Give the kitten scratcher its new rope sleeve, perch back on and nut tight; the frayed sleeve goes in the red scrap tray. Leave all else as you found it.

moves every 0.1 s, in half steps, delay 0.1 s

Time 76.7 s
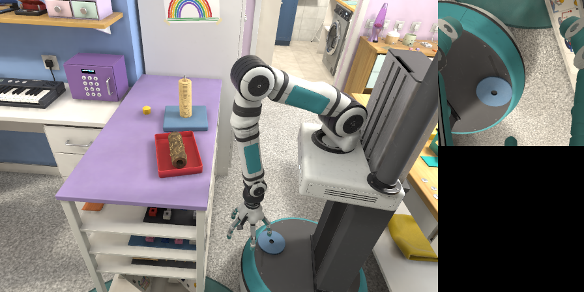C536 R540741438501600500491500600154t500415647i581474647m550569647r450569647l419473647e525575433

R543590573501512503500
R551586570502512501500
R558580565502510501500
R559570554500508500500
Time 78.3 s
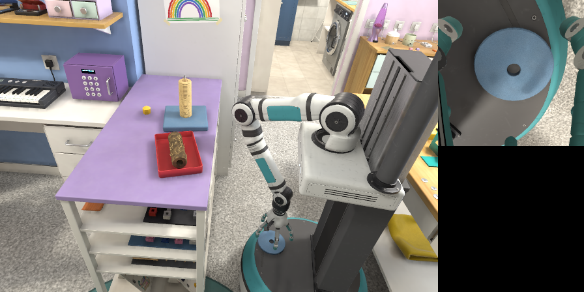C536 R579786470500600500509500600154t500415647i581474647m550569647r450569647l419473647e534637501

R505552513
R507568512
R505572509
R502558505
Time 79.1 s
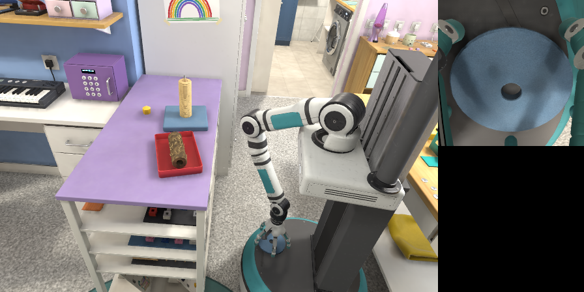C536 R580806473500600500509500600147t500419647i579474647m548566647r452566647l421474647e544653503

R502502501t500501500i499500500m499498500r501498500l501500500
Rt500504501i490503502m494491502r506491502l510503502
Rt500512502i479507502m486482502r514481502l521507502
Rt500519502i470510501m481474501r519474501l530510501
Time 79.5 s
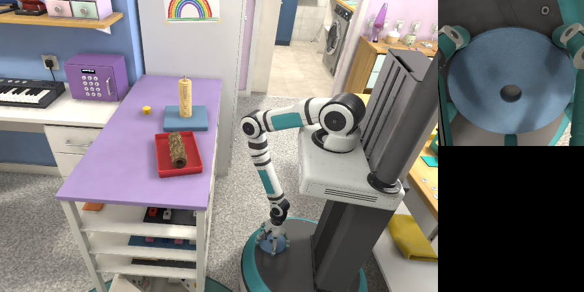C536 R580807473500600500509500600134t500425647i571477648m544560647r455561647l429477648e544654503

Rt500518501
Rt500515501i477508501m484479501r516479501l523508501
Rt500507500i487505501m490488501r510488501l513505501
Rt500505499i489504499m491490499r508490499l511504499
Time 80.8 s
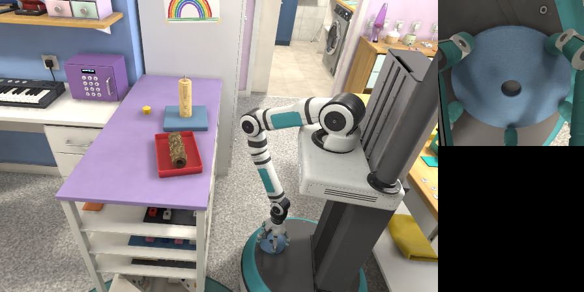C536 R580804473500600500509500600121t500429647i566479648m540555647r460555647l434479648e543652503

R500496500t500489499m508511499
R500496500t500494499
hold
R501496498t500499500
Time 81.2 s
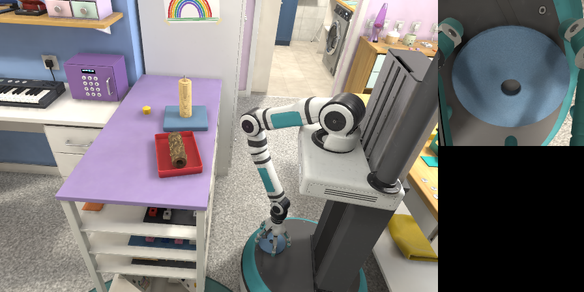C536 R580804473500600500509500600152t500416647i580474647m549568647r451568647l420474647e543651503

hold
hold
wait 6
R500504500
R500514500
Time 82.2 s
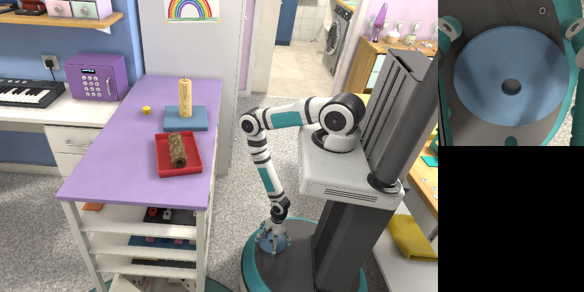C536 R580803473500600500509500600153t500415647i580474647m550568647r450568646l420474647e543651503

R500514500
R500508500
R500504500
hold
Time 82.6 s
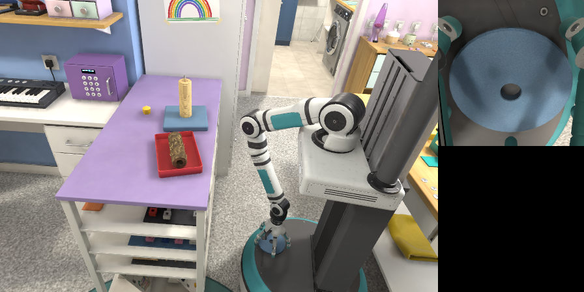C536 R580806473500600500509500600154t500415647i580474647m550568647r450568646l420474647e544653502

R502502501
hold
hold
R500500500
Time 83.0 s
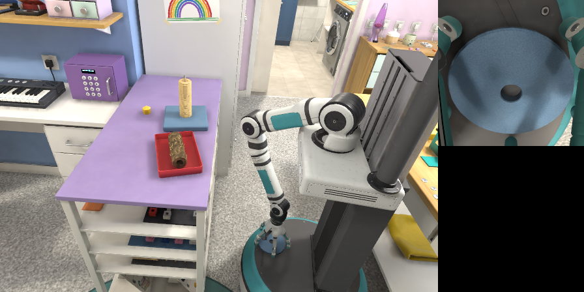C536 R580806473500600500509500600154t500415647i580474647m550568647r450568646l420474647e544653502

R500502500
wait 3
Rt500504500i497501500m498497500r502497500l503501500
Rt500508500i493502500m496494500r504494500l507502500
Rt500511500i491503500m494492500r506492500l509503500
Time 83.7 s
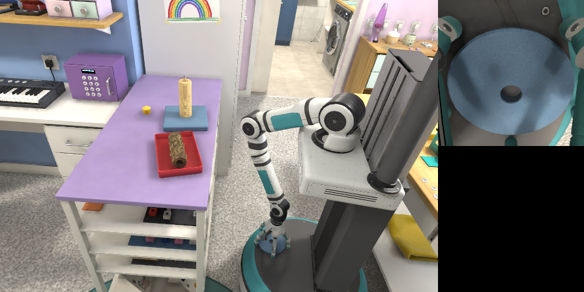C536 R580807473500600500509500600152t500415647i580474647m549568647r451568646l420474647e544654502

Rt500509500i496501500m497496500r503496500l504502500
Rt500501500i496501500m497496500r503496500l504502500
Rt500495500i499501500m499499500r501498500l501501500
Rt500499501i493502501m495494501r505494501l507502501
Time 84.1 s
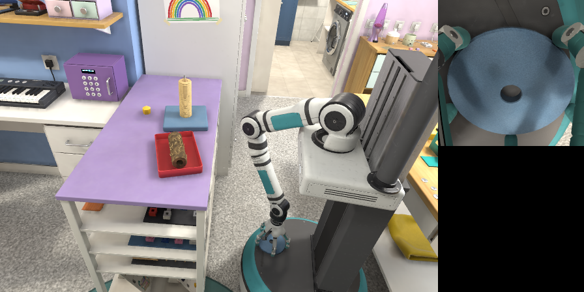C536 R580807473500600500509500600137t500422647i572477647m545561646r455561646l428477647e544654502

Rt500502501i491503501m494492501r506492501l509503501
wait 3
Rm495494501
hold
hold
R500496500
R501494498
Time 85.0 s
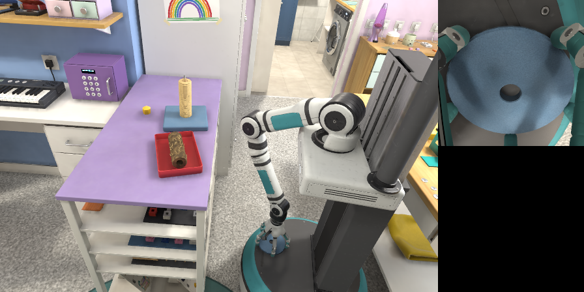C536 R580807473500600500509500600134t500424647i571476647m544560647r456560646l429476647e544654502

R501492498
R501490498r504495501
R500488500r503496501
R499488502t500502499i504499499m502503499r498504499l496499499
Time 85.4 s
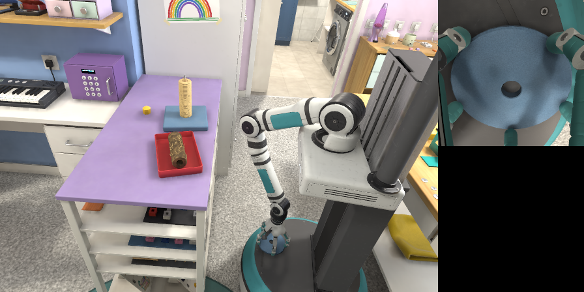C536 R580804472500600500509500600124t500425648i564479647m540555647r460554647l436479647e543652502

R500490500r497505499
hold
hold
Rt500501500i500501500m499500500r500499500l500499500
Rt500498500i503499500m502503500r498502500l497499500
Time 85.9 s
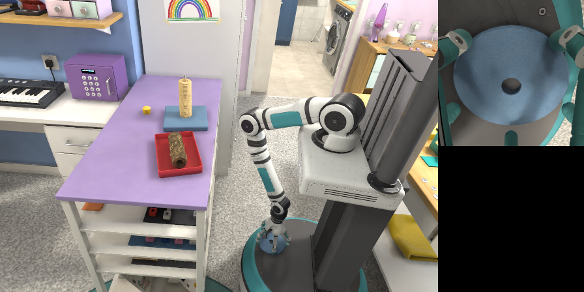C536 R580803472500600500509500600129t500427647i569478646m542558646r458558646l431478646e543651503

Rt500494500i506498500m504505500r496505500l494498500
Rt500493500i507497500m505506500r495506500l493498500
Ri505498500r497505500
hold
hold
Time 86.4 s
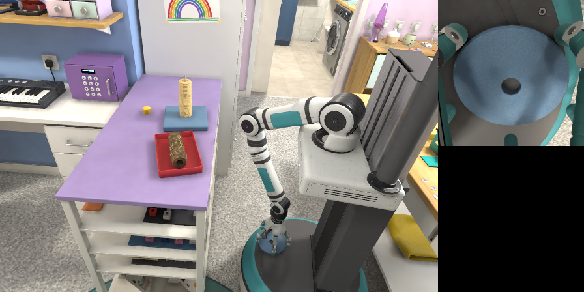C536 R580803472500600500509500600142t500421647i575475647m547564647r453564647l425476647e543651503

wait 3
R500500500
R500506500
R500512500
R501514498
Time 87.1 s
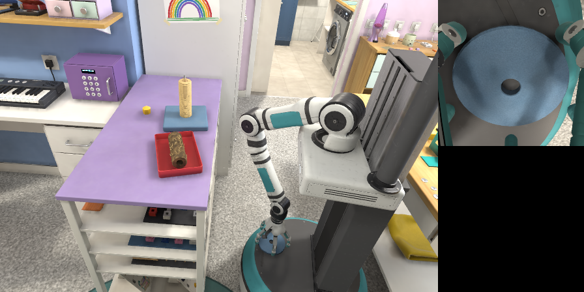C536 R579804472500600500509500600144t500420647i576475647m547564647r453565647l424475647e543651503

R500512500
R493508506
R489504508
hold
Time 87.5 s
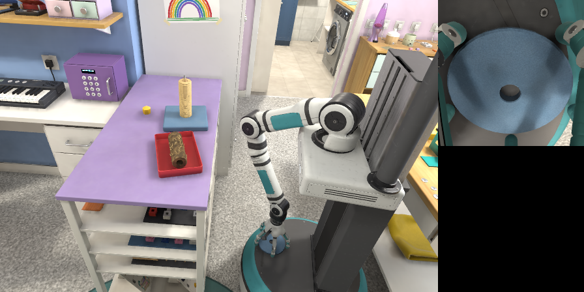C536 R579806473500600500509500600144t500420647i576475647m547564647r453565647l424475647e543653502

R497498501
hold
hold
R497500501
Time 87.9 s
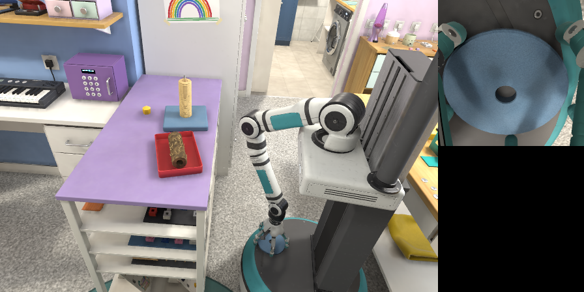C536 R578806473500600500509500600144t500420647i576475647m547564647r453565647l423475646e543653501

R494498504
R486498511l502501501
R477500516
R470500517l503501501
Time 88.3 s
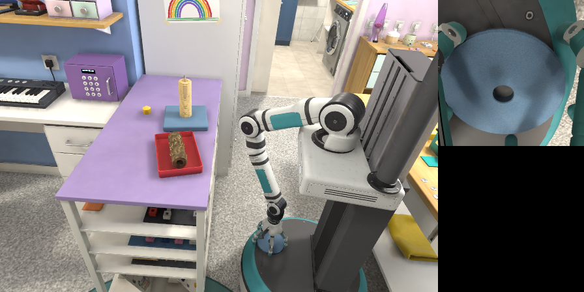C536 R576806475500600500509500600144t500420647i576475647m547564647r453565647l422475646e542652501

R469500519
R469500519l505502501
R469500519l505502501
R469500519l506502502
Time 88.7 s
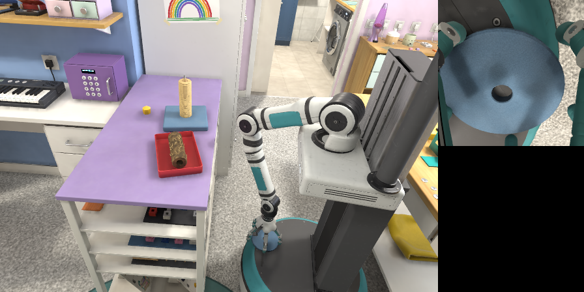C536 R569806479500600500509500600144t500420647i576475647m547564647r453565647l422475646e540649501

R471500519
R471500519l506502502
R469500519
R469500519l507502501
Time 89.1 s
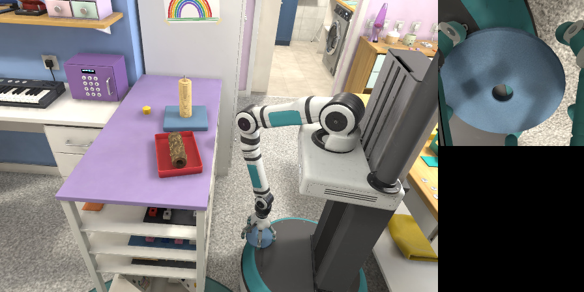C536 R562806483501600500509500600144t500420647i576475647m547564647r453565647l422475646e538647501

R473500516
R479500512l506502501
R484500510
R486500511
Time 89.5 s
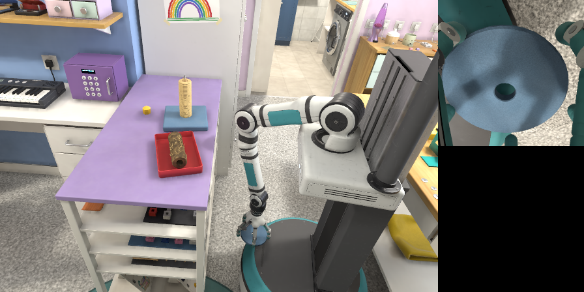C536 R557806486501600499509500600144t500420647i576475647m547564647r453565647l425475647e537645500

R487500509
R491500505
R497498501l504501501
R503488499l503501501
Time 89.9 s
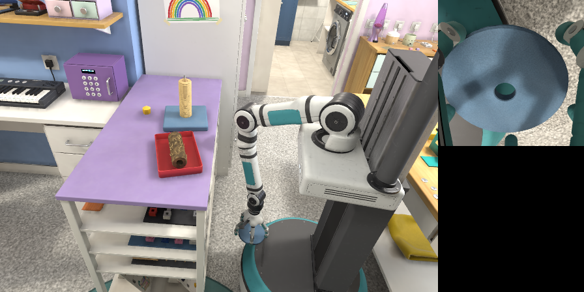C536 R555806487501600500509500600144t500420647i576475647m547564647r453565647l425476647e537644500

R503476499
R503458499l499500500
R501442498l497499499
R500442500
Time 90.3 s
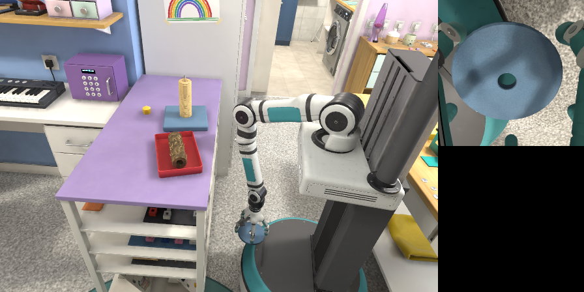C536 R555799487500600500509500600144t500420647i576475647m547564647r453565647l427476647e536640501

R500452500
R502472501
R502490501
Rl499500500
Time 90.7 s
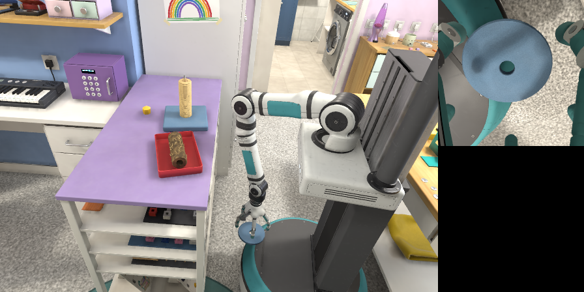C536 R555791487500600500509500600144t500420647i576475647m547564647r453565647l424476646e533630503

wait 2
Rt500498500i506498499m501502500r499501500l494498499
Rt500495500i519494495m503504500r497504500l484494496
Rt500492500i525492491m504507500r495506500l471490488
Rt500493500i528491486m504506500r495506500l472491486
Rt500495500i520494487m503504500r497504500l480494487
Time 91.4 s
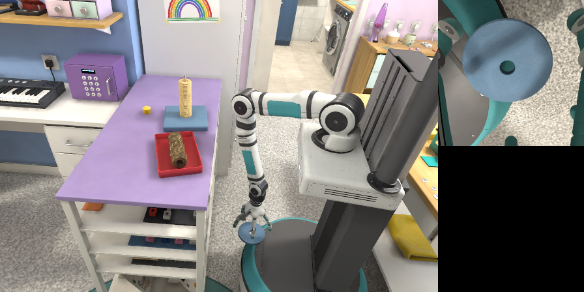C536 R555791487500600500509500600154t500415647i592470643m550569646r450569647l408470643e533630503

Ri512496491l490497492
hold
hold
R499482513494498490500t500502500m498498500r501498500
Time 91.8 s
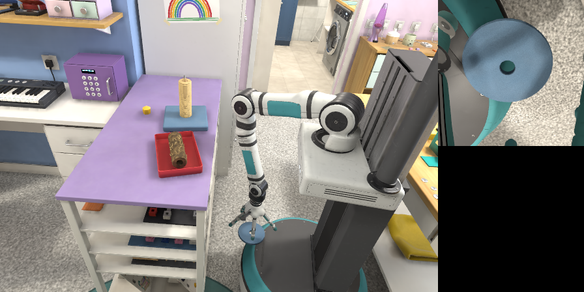C536 R555791487500600500509500600158t500410647i612464630m553573646r447573646l388464630e533630503

R494466526487496481500t500506500m496495500r503495500
R492462532480496477500t500509500m495493500r505493500
R493462530476494476500t500510500m494492500r506492500
R493462530476492476500t500510500m494492500r506492500
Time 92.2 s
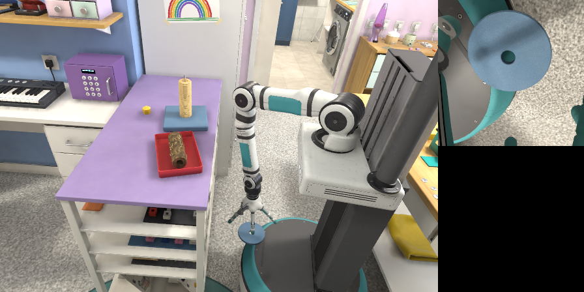C536 R554785491511599491507509599152t500416647i613463629m549568647r450568647l388464630e535623507

R491460529475492477500t500507500m494491500r506492500
R487450532474496481500t500506500m494491500r507491500
R484438534471504486500t500505500m494491500r507491500
R479434534465508495500t500506500m493491500r507491500
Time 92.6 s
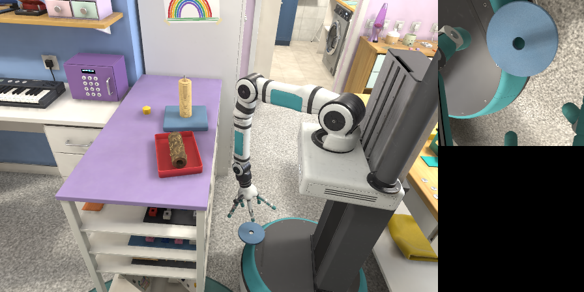C536 R553776498528592474505526596128t500426647i613463629m542557647r458558647l388464629e538617512

R478436532458512500500t500507500m493491500r507491500
R480438528452516508500t500508500m493490500r507491500
R480440528449520518500t500508500m493490500r507490500
R482440529448522526500t500508500m493490500r507490500
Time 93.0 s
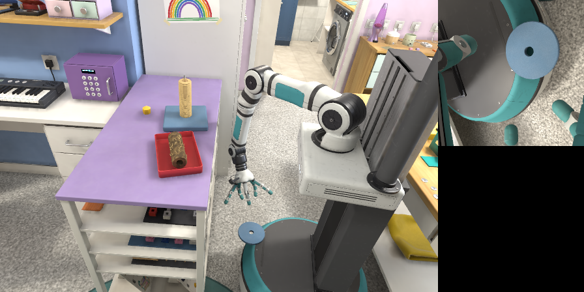C536 R547759504522577441513558580101t500436647i613463629m533545647r467546647l388464629e551613524

R483440527450522532500t500508500m493491500r507490500
R484446524459518531500t500508500m493491500r507490500
R487456518472512527500t500509500m493490500r507490500
R492476507486508516500t500510500m493490500r507490500
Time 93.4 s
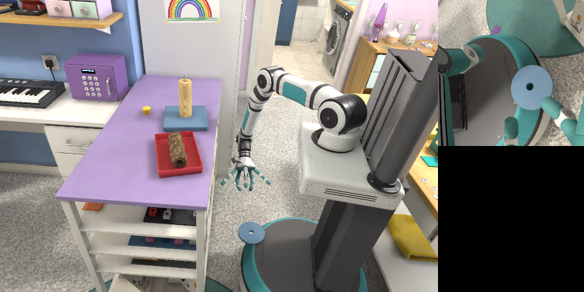C536 R543748509500557418507582557079t500445647i613463629m526536647r474536647l388464629e561616530

R498492499t500511500m493490500r507490500
R501498498t500511500m497496500r503495500
Rt500511500m497496500r503495500
Rt500511500m498497500
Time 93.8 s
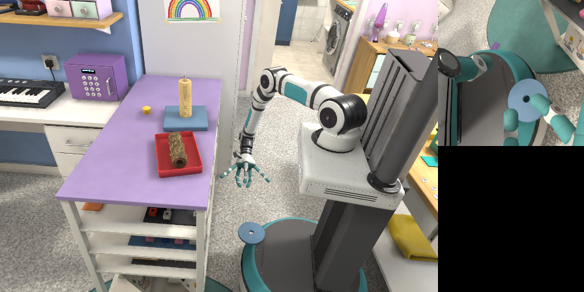C536 R542744510493552415504585552052t500459647i613463629m518525647r482525647l388464629e563617531

Rt500511500
Rt500504498m497496498r503496498
R502500496t500510496i497501503m494492496r506492496l504501504
Rt500503500i500500499m499500500r500501500l499500500
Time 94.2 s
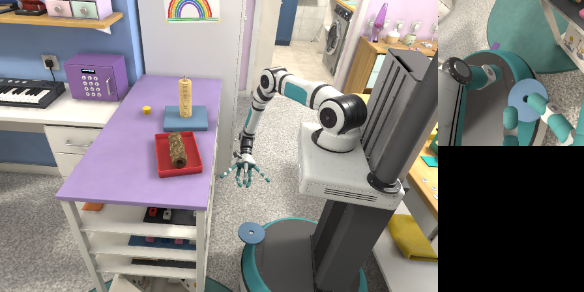C536 R542744510493552415504585552040t500470647i613463629m516522647r484522647l388464629e563617531

R502498496498500499500t500505499i499500501m498498499r502498499l501500501
Rt500508497i497501503m497495498r504495498l503501502
Rt500498501i503499497m502503501r498503501l498499498
R500500500t500496502i503499497r497504502
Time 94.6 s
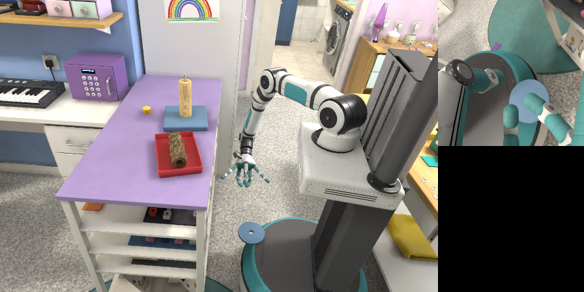C536 R542744510493551414504586551029t500477644i610464632m513518645r487518645l390464632e563617531

R500506500l496499496e498508499
R500516500l498499498e500518500
R503524499e500524500
R503532499e500532500
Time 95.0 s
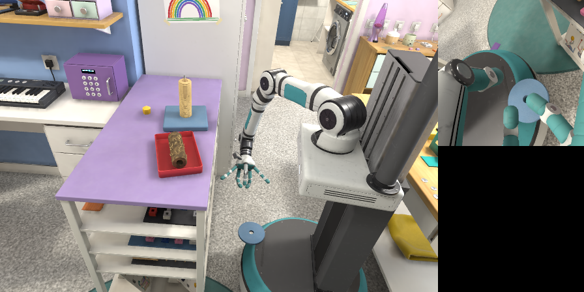C536 R542747510493551414504586551037t500473646i611464631m515522646r484521647l388464630e563620531

R501540498e500540500
R501548498e500548500
R500554500e500554500
R500552500e500554500
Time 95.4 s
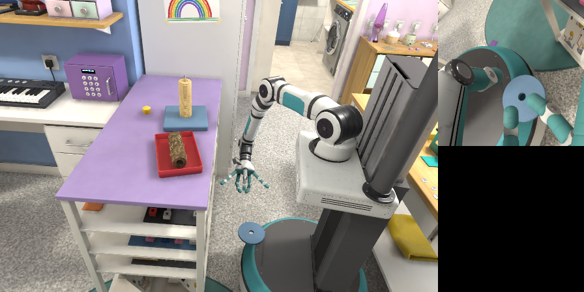C536 R542756510493551414504586551038t500473646i611464631m515522646r484522647l387463629e563629531

R501544498e500546500
R501544498e500544500
R501544498e500544500
R501542498e500542500
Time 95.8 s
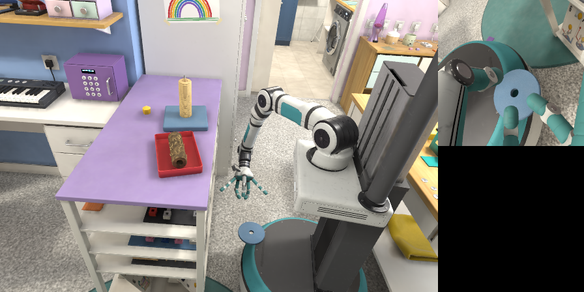C536 R542767510493551414504586551038t500473646i611464631m515522646r484522647l387463629e563640531

R501540498e500542500
R503538499e500538500
R502540501e500540500
R500542500e500542500
